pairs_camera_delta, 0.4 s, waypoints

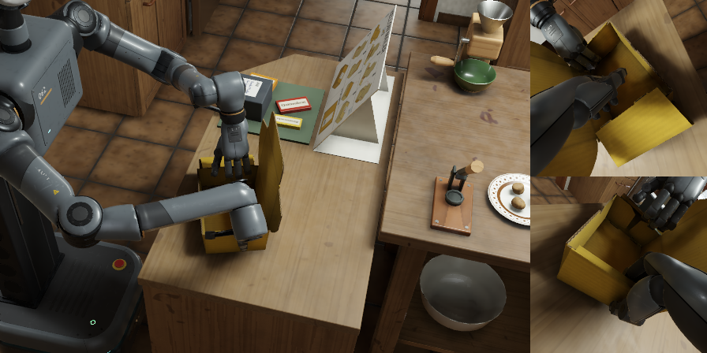R -54 166 1720, 0 70 71, -1 -71 70, 5, tips 16 37 122, 24 58 124, 6 60 124, -14 62 120. L -86 -42 1824, 2 41 91, -14 -90 41, 0, tips 66 -95 80, 27 -80 105, 6 -85 111, -16 -79 106. Base. Camera 2179, 4 -70 -72

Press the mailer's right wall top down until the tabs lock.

R: position x=+0 y=+1 z=+1 rotation rx=+0.0 ry=+0.0 rz=+0.1 grip=-5 thumb thumb_x=+1 thumb_y=+8 thumb_z=-2 index index_x=+0 index_y=-3 index_z=-1 middle middle_x=+0 middle_y=-2 middle_z=-1 ring ring_x=+0 ring_y=-2 ring_z=-1 | L: position x=+3 y=+11 z=+16 rotation rx=-0.2 ry=+0.1 rz=-0.3 thumb thumb_x=+1 thumb_y=+0 thumb_z=-1 index index_x=+0 index_y=+0 index_z=+0 middle middle_x=+0 middle_y=+0 middle_z=+0 ring ring_x=+0 ring_y=+0 ring_z=+0
